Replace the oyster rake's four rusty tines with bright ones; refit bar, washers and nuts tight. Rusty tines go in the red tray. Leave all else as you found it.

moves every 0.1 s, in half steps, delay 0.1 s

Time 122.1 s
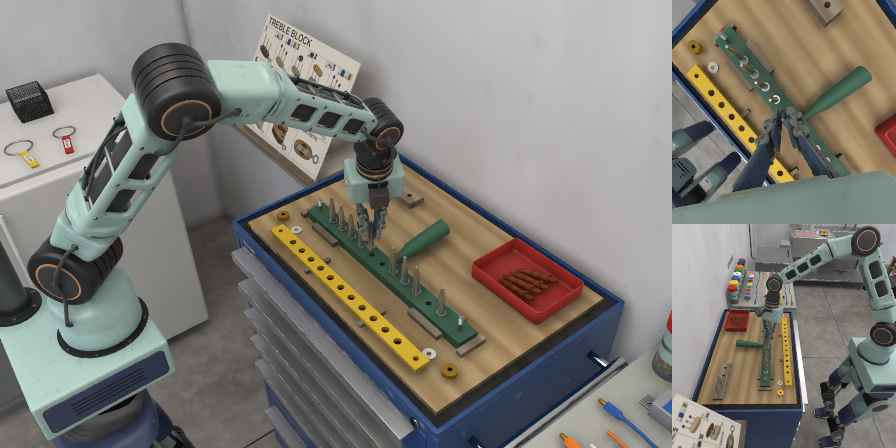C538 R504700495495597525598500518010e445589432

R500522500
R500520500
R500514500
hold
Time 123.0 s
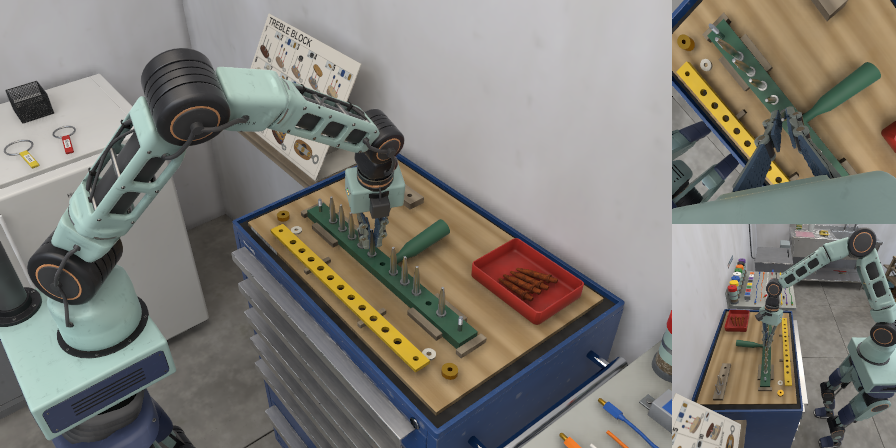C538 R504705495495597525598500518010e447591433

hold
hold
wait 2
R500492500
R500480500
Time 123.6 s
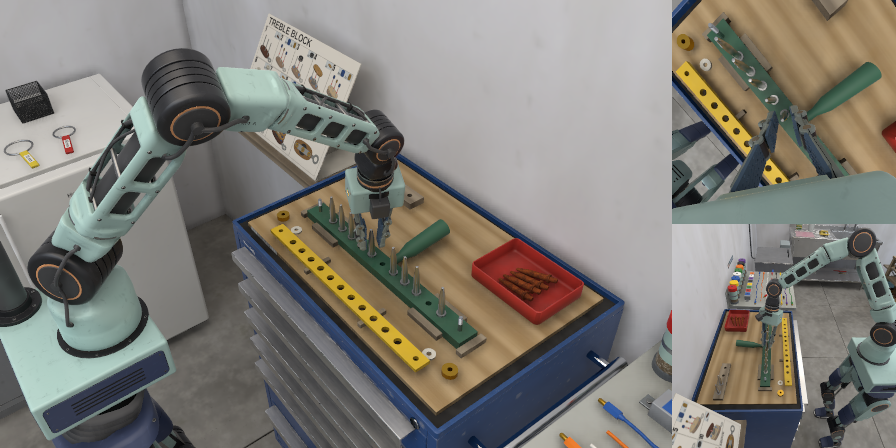C538 R504705495495597525598500518024e447591433

R500462500e487490491
R500446500
R503442510500502500503
R505452531500504500500
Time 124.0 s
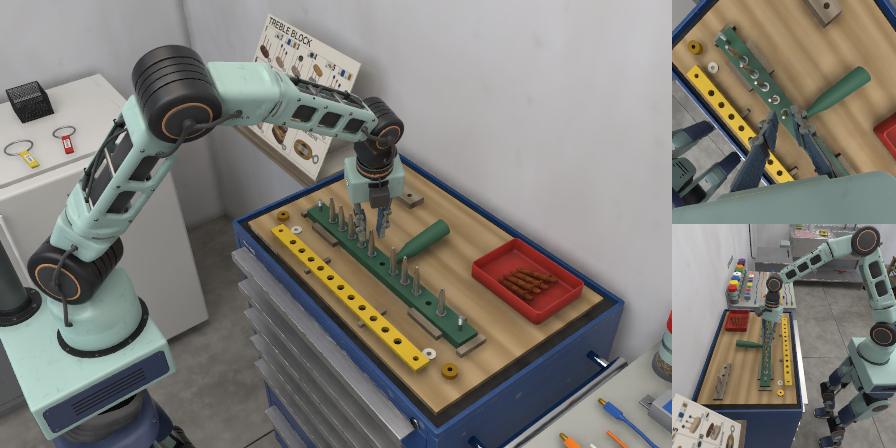C538 R504696495496597525598500518024e443588432

R510470560500508500500
R516488588501512502500
R519498607501516502500
R520502613500518500500
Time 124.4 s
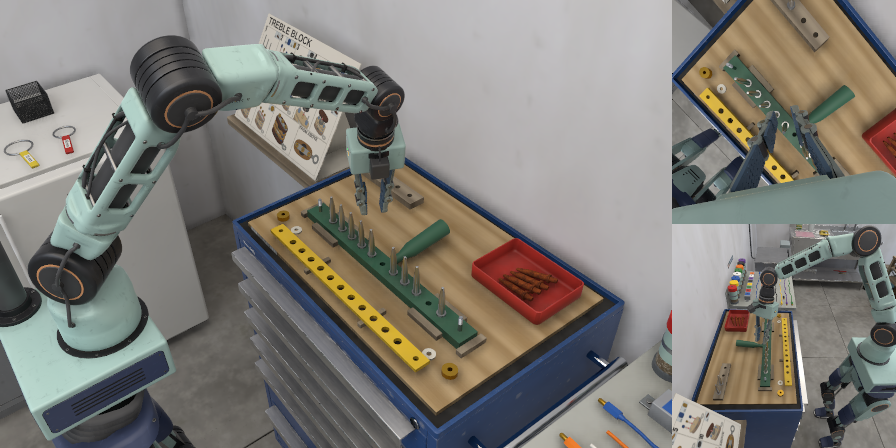C538 R506690507497597526599500512027e445589438

R519500616499518498500
R519498616501518497500
R521500615502518499500
R521500613502518499500
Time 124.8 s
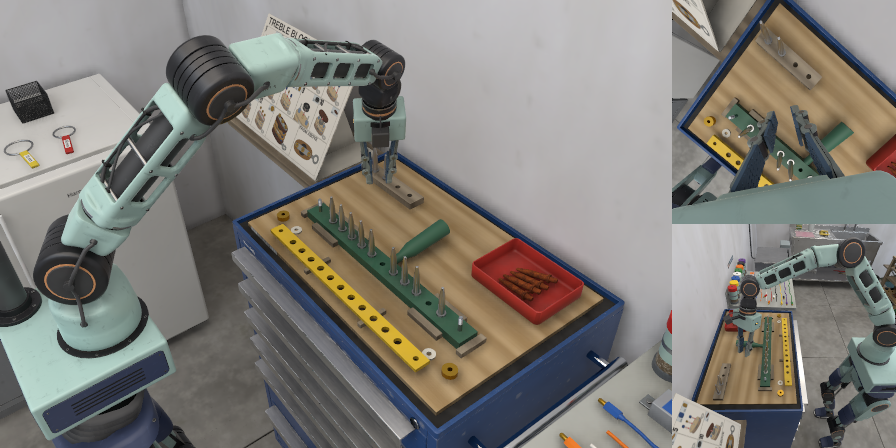C538 R510690532500597525600501499027e451596454

R519504607502516499500
R517506599502516499500
R514518576502512499500
R508534547504508498500
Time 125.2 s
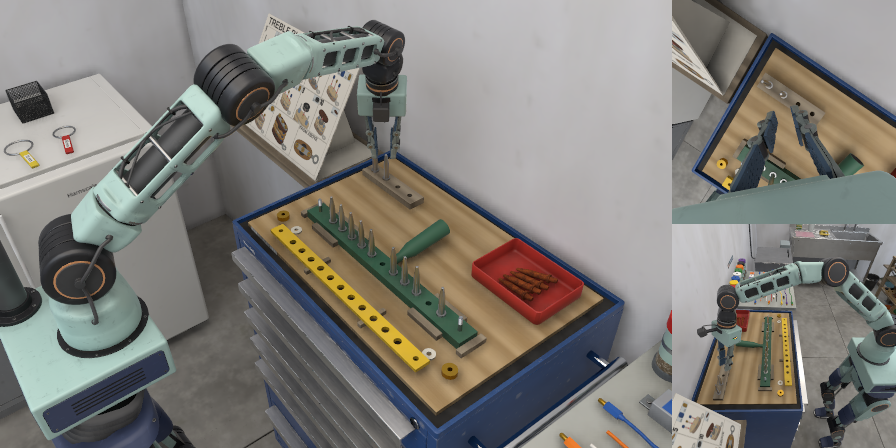C538 R514691555502597525599501487027e455608472

R505548522
R504556507
R501552502
R500538500
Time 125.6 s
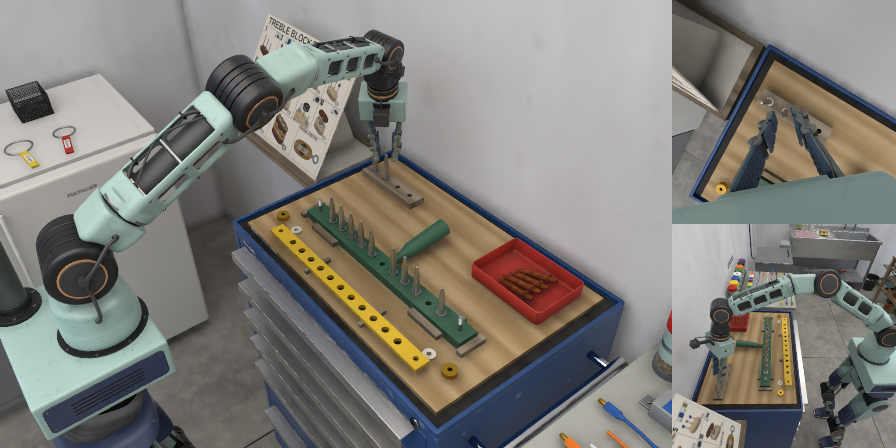C538 R515702562504597526599501484027e457615478

R502520499499500498473
hold
R500500500500500500500
hold
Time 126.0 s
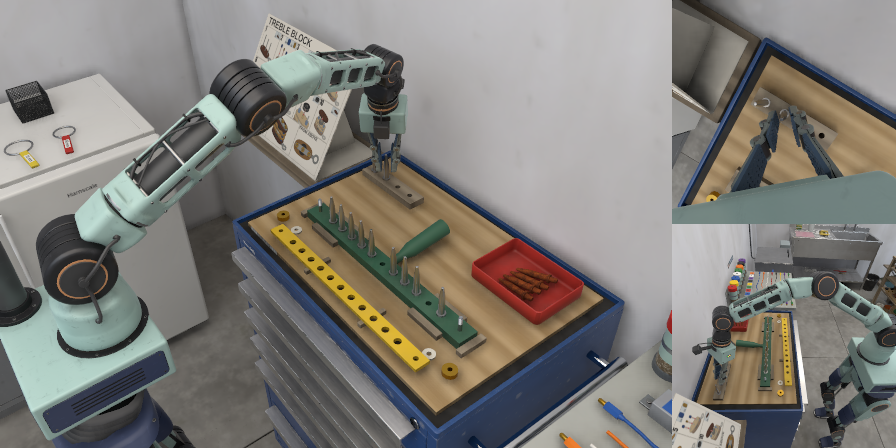C538 R515706562504597525599500484011e458616479

hold
hold
hold
hold
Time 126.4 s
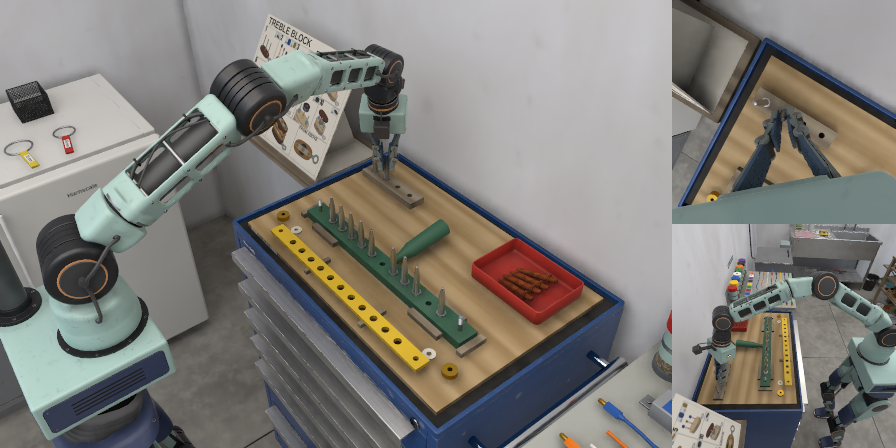C538 R515706562504597525599500484011e458616478

R500488500
R499470498
R497446495
R494432488
